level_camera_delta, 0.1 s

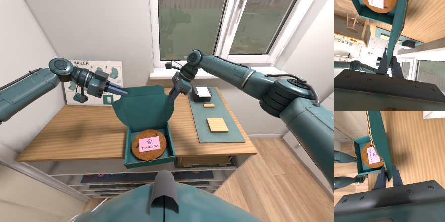R 15 355 462, -50 86 -10, -18 1 98, 16. L -180 289 425, 84 53 15, -18 0 98, 12. Base. Camera 1420, 0 68 73, 100 0 0

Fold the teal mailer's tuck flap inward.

R499500500500500500484 L500500500500500500488 B500500500
